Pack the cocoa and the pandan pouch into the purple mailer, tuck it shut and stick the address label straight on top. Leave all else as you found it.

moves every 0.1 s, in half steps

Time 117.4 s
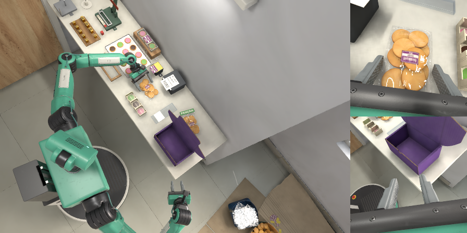C572 R555882272498564577600500502040e521915178 L513939433553564444427500431081e396889439

L499496499500500500490
L499496499500500500490
L499498499500500500490
L499498499500500500490
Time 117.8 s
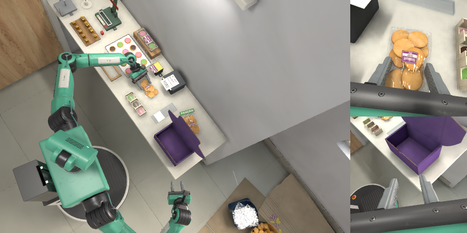C572 R555882272498564577600500502040e521915178 L513938433553564444427500431062e396888439

L499494499500500500490
L499474499500500500490
L499452499501500499490
L497432500
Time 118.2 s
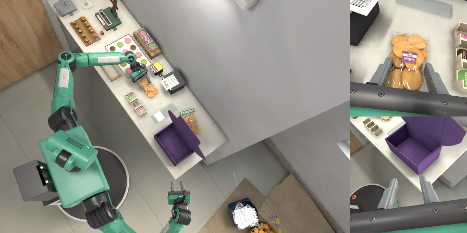C572 R555882272498564577600500502040e521915178 L513934433553564444427500431053e395887440

L499420499500500500490
L499426499500500500490
L499440499500500500490
L499464499500500500490
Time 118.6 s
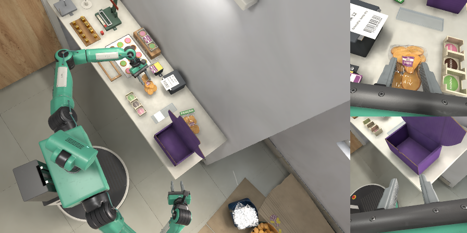C572 R555882272498564577600500502040e521915178 L513919433553564445428501431044e394882441

L499486499500500500490
L499498499500500500490
L499500499500500500490
L499498499500500500497
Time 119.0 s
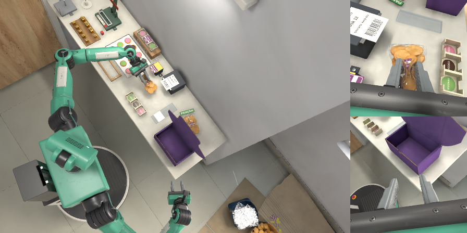C572 R555882272498564577600500502040e521915178 L513918433553564445428500431025e394881441

hold
hold
hold
hold
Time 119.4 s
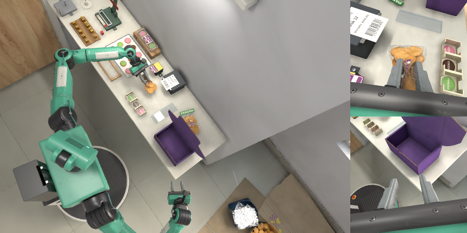C572 R555882272498564577600500502040e521915178 L513918433553564445428500431022e394881441

hold
hold
hold
hold
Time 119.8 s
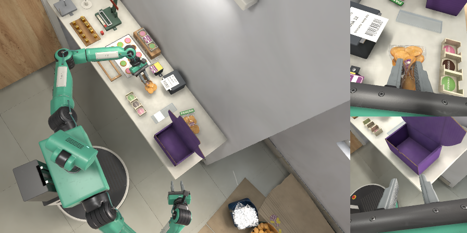C572 R555882272498564577600500502040e521915178 L513918433553564445428500431022e394881441

hold
hold
hold
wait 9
L500470497
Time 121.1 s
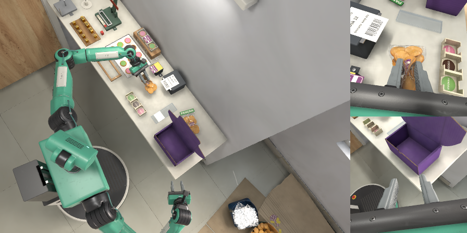C572 R555882272498564577600500502040e521915178 L513917433553564445428500431022e394881441

L500442494
L497428468501502501500
L495436435503502503500
L493452410503502503500
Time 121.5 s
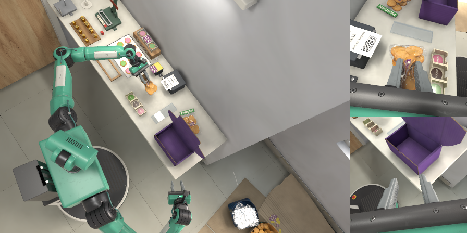C572 R555882272498564577600500502040e521915178 L513904424552565445427500432022e393877442

L493470398503504503500
L492478397504504504500
L491478394504504504500
L491480394503504503500
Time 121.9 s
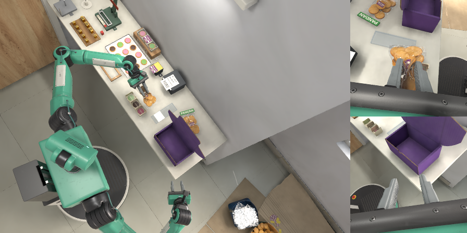C572 R555882272498564577600500502040e521915178 L512899402548569446425500434022e394876442

L493480396504504501500
L494480394506504503500e537502504
L496480395504502504500
L507482398503502503500
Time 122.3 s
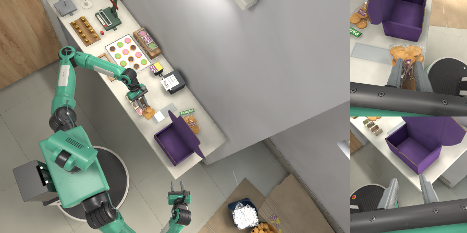C572 R555882272498564577600500502040e521915178 L511896380546571447424501435022e401877443

L520486399503504503500
L536490402504504504500
L549494409504504504500
L562498418504504504500
